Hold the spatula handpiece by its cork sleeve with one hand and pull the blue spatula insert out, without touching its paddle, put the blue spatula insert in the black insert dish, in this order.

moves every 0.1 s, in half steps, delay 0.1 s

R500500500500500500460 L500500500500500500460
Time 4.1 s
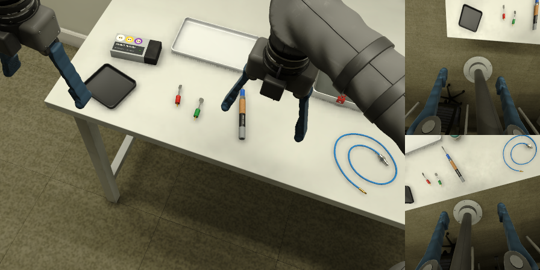C560 R537652342500600500591500459124e583593273 L445639347500600500591500459124e365590364

R500504504500498500460 L507504505500498498460
R501510510500496500460 L515508512500498496460
R500522524500494500500 L533520529501494490460
R500538540500490500460 L555534547500490482460
R500552554500486500460 L575548565500488478460
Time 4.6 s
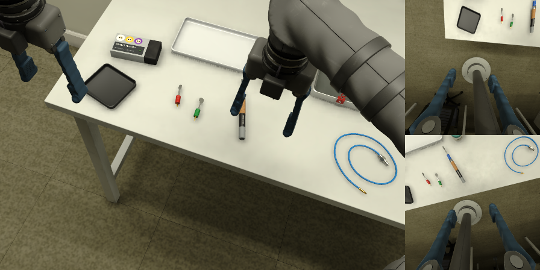C560 R537654345500600500592500462070e582595275 L449642350504600500592496462084e366593364

R501562564500482500500 L591556579499486474460
R501568570500482500500 L599560586501484472469
R501570572502482500500 L604562590503484472500
R502570574502482500500 L604564590503484472500e539574504
R502570574502482500500 L604564592503484472500
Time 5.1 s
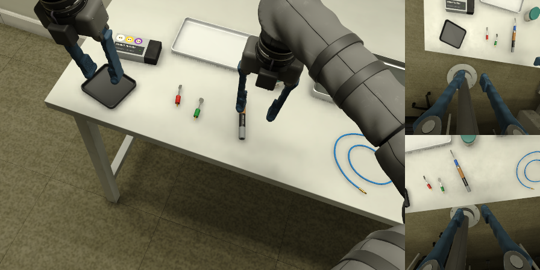C560 R537666358499600499596500472045e576602283 L466652365520598501594481470040e370602366

R502570574502482498500 L604564592501484470500
R502572574502482498500 L604564592501484470500
R502570574504482500500 L604562592503484470500
R502570574504482500500 L604562590503484472500
R501566570504482500500 L597558584503482472500
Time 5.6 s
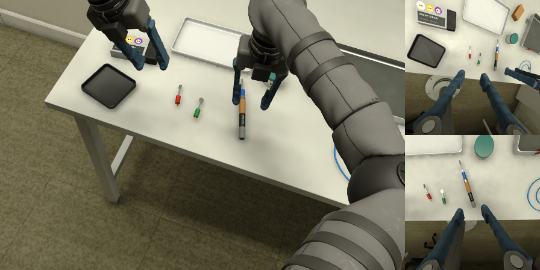C560 R538681374499600499599500485045e564614295 L489666385539592504591462481040e383618366

R500558562502482498500 L586552575503482472500e547568485
R501544550502484498500 L569542561503484474500
R502532534502488498500 L549530543502488480500
R502520522 L531518527503492486500
hold
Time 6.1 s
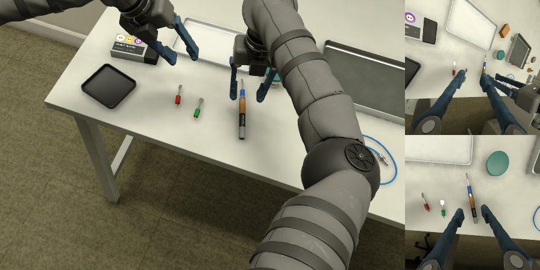C560 R538690383500600499600500495045e554618301 L502674396551585508586450489040e390627364

R500504504502498500500
hold
hold
hold
R498516502500500500485
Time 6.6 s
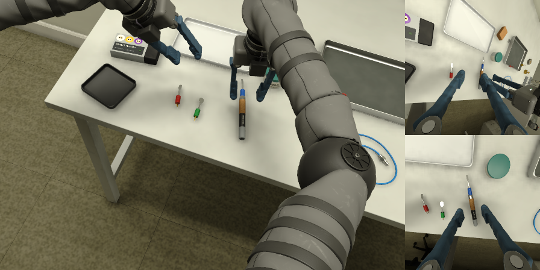C560 R538691384500600500600500496045e553619302 L503674397553584510585448489040e390629363

R498532502
R498552502500502500500
R500562502
R502562500
R500556500
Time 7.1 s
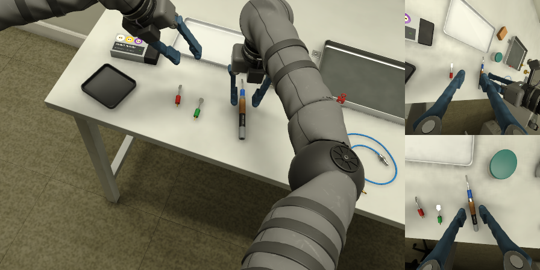C560 R538700384500600499600500495030e550623302 L503674397553584510585448489040e390629363

R500540500
R500528500
hold
hold
hold
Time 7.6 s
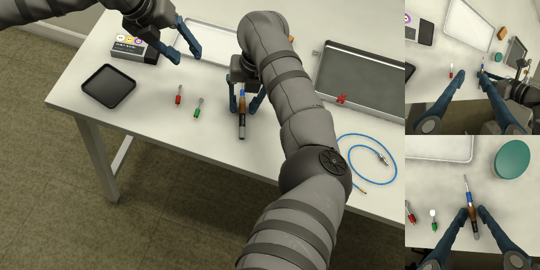C560 R538706384500600500600500495030e548626302 L503674397553584510585448489040e390629363

R500500500500500500470
hold
hold
hold
hold
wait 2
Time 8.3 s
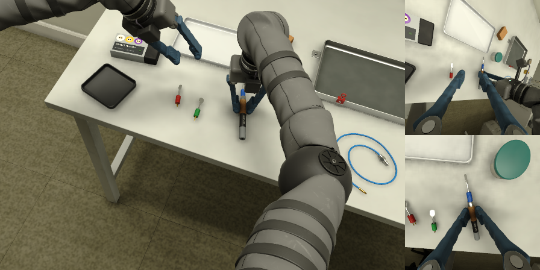C560 R538706384500600500600500495014e548626302 L503674397553584510585448489040e390629363

hold
R500496500 L504500502
R500488500500500502500 L510500501
R498474502503500510500 L522500500
R496462502506498517500 L532502499
R494452501509498529500 L546502497
R490446501512496539500 L558502498
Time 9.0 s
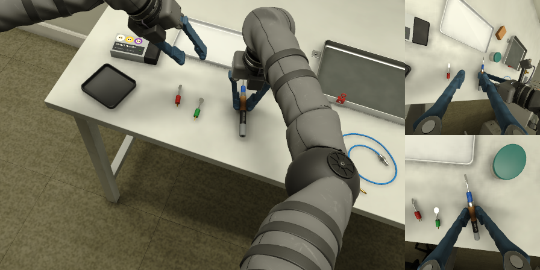C560 R538702384495600502600505496014e550625301 L507675397553584510585448489040e393629363

R486444501513496545500 L574502496
R482442502513496547500 L582504495
R480446502513496547500 L584504495
R482452500513496547500 L576504496
R484464502513496543500 L560502498
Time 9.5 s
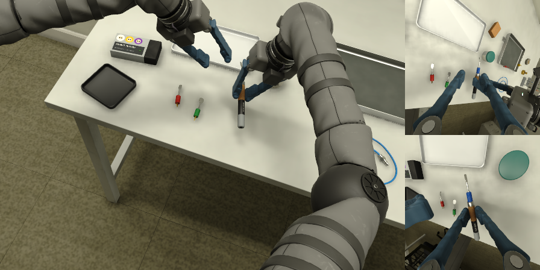C560 R534690385462592510593538501014e559626294 L523675396553584509585448489040e410628362

R488474501510498535500 L542502498
R492484501506498523500
L510500499
hold
hold
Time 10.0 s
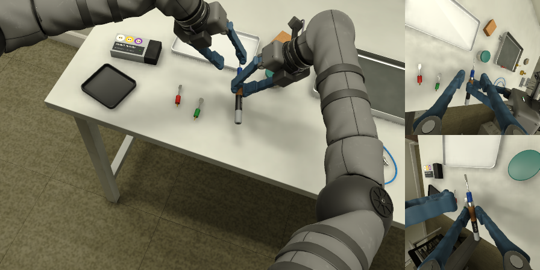C560 R533686385448584514585552504014e561628293 L528676396553584510585448489040e415627361

hold
L510514503500500500490e513512493
L519528504
L529542505
L531546505
L525538505
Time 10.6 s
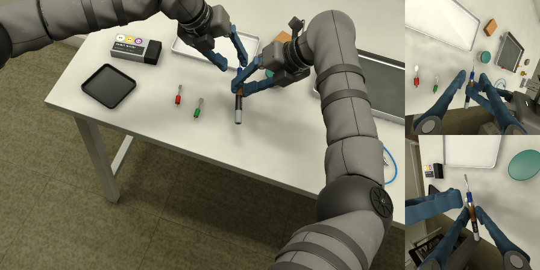C560 R533686385448584514585552504014e561628293 L531679397553584509585448489030e418629360

L518528502
L510516503
hold
hold
L500500500500500500470
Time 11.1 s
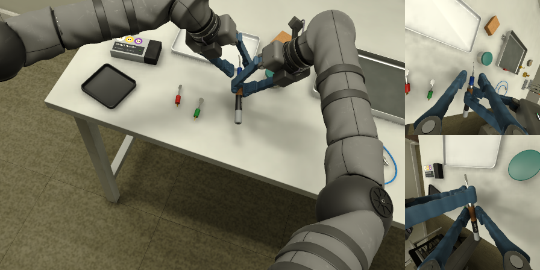C560 R533686385448584514585552504014e561628293 L534685397553584510585448489030e423631357

hold
hold
hold
hold
hold
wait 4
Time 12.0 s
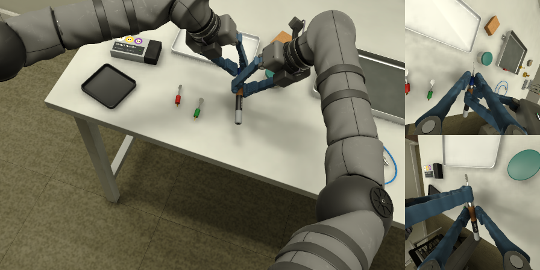C560 R533687384448584513585552503014e561628292 L534684397553584510585448489008e423630357

hold
hold
L500500500
hold
hold
hold
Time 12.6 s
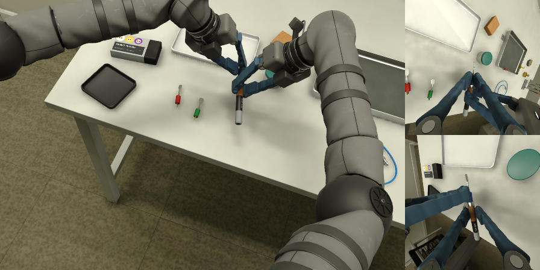C560 R533687385448584513585552503014e560628293 L534684397553584510585448489003e423630358

hold
L502502500500500500518
hold
hold
hold
hold
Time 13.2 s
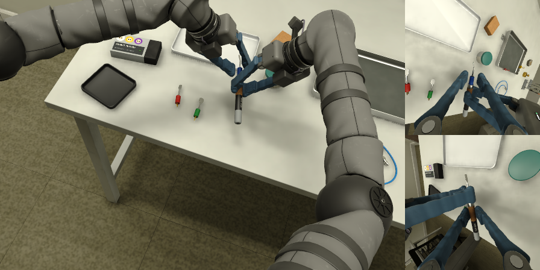C560 R533686385448584514585552504014e560628293 L534684397553584509585448489024e423630358

hold
L500502500
L502506500
L504510502
L506510499
L504506500
L502502500
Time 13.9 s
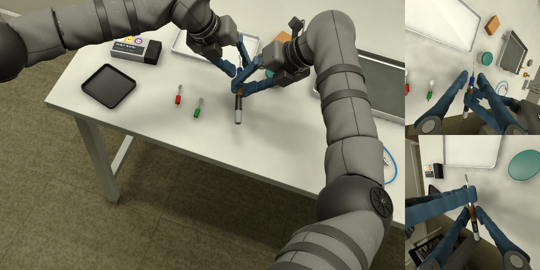C560 R533686385448584514585552504014e561628293 L535685397553584509585448489024e424631357

hold
L500500500500500500476
hold
hold
hold
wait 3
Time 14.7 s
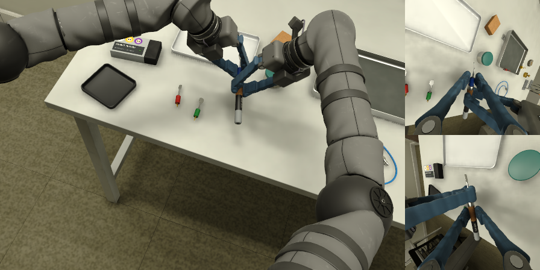C560 R533686385448584514585552504014e561628293 L535686397553584509585448489010e424631357

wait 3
L500500504
L501498510
L502498516
L501496526
L502494536
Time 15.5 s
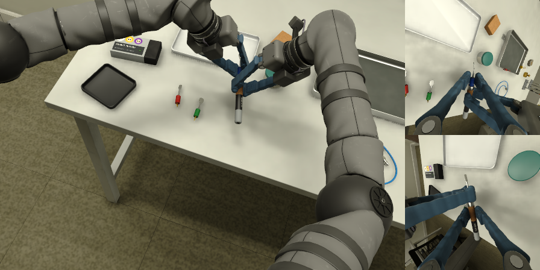C560 R533686385448584514585552503014e560628293 L535685398553584509585448489010e424630357

L499494544
L493494533500500502500
L480498520501500506500
R500502500500500498500 L457500511499498510500
R502502500499500494500 L434504507498498516500
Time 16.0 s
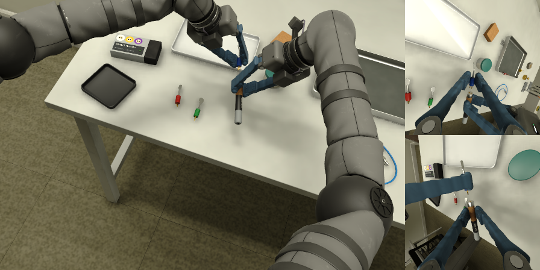C560 R533686385448584514585552504014e561628292 L534685404552585509585448489010e427628357

R502506500497502486500 L405510500496498521500
R506510499494502481500 L385514492494500523500
R508514499494502477500 L368520486495500525500e402500526
R508516501493502475500 L359522480493498525500
R508520499493502475500 L357524479493498525500
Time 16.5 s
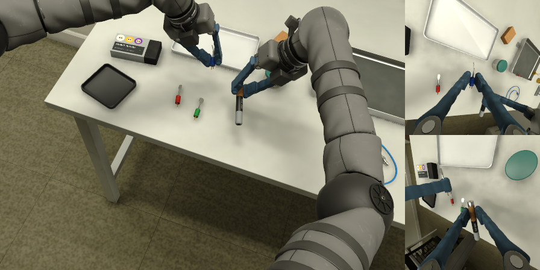C560 R534688384457589512590543501014e560627294 L513687404540591508592461491010e410626363

R510520499491502475500 L357524477493498525500
R510520499491502473500 L355524477493500525500
R512520499491502473500 L357522477493500525500
R510520499493502473500 L357522477493498527500
R510520499493502475500 L361522478495498527500e417486499
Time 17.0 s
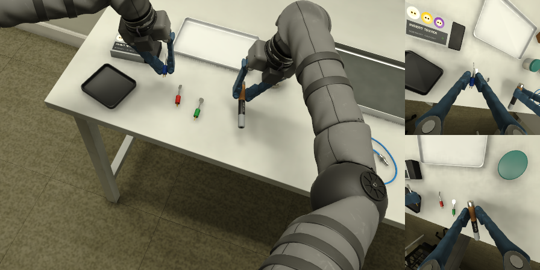C560 R536692384474596507596526498014e557625297 L485691399525597505597476494010e389624365

R510518501493502475500 L371522479495498527500
R510518499491504475500 L384520482495498525500
R510516499491502475500 L404516484493498525500
R508512499493502475500 L420512488494500523500
R506508499494502479500 L443508492494500519500
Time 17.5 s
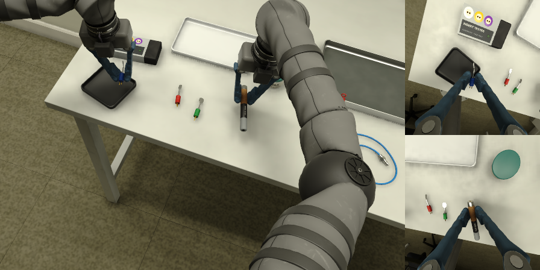C560 R537696384489599503599511496014e554624300 L463695395509600503599491495010e379622364

R504504500496502484500 L461504494497500514500
R502502500497500490500 L479502496
hold
R500500500500500498500
hold
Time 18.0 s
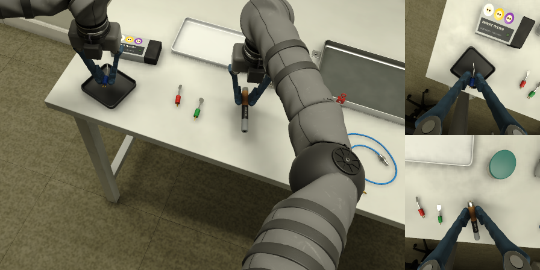C560 R538697384500600500600500495014e551623302 L455696394500600501600500496010e377619365

hold
hold
R500514500 L500516500
R500530500 L500530500
R500542500 L500542500
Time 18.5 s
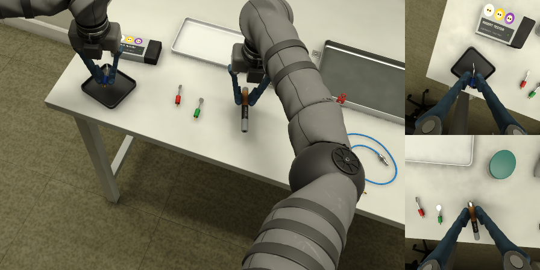C560 R538697384500600500600500495014e551623302 L455696394500600501600500496010e377620365

R498544500 L500544500
R500536500 L500538500
R500528500500500500516 L500528500500500500518
hold
hold
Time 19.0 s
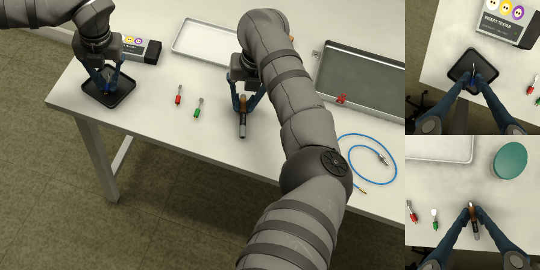C560 R538705384500600500600500495014e548626302 L455704394500600500600500496010e378623364

hold
hold
hold
hold
hold
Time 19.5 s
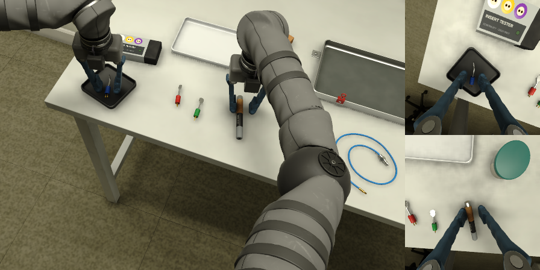C560 R538706384500600500600500495030e548627302 L455705394500600500600500496028e378624364

R500488500 L500486500
R500470500 L500470500
R500438500 L500438500
R500408500 L500410500e491458509
R500386500 L500386500
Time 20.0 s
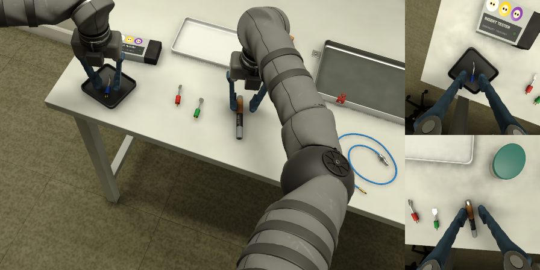C560 R538700384500600500600500495030e550623302 L454699394500600500600500496028e377620365

R500380500500500500540 L500380500498500500540
R500398500 L500398500498500500540
R502424500 L500424500498500500540
R500456500 L500456498500500500540
R500478500 L500478500500500500529
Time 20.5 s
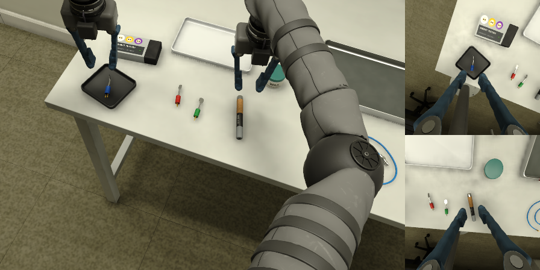C560 R538681384500600501600500495030e554615302 L455680394500600500600500496042e376611366

hold
hold
hold
hold
hold
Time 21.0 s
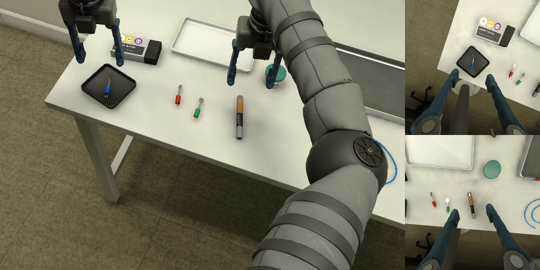C560 R538678384500600500600500495070e554614302 L455677394500600500600500496071e376609366

hold
hold
hold
hold
hold
